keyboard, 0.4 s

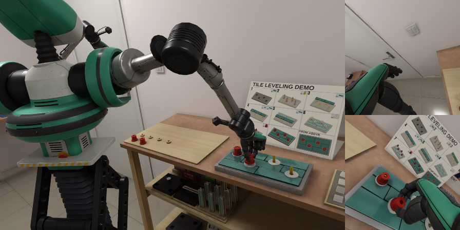R 239 493 814, 0 100 1, 66 -1 75, 19, tips 15 30 124, 24 65 125, 6 62 124, -10 43 56, -22 42 51. L -381 118 1343, 0 100 0, -18 0 -98, 96, tips 15 12 123, 21 -106 124, 4 -106 125, -13 -107 122, -28 -104 102. Base. Camera 1412, -4 33 94, 99 13 0

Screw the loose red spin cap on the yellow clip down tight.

R> a2 f1 e51 x15
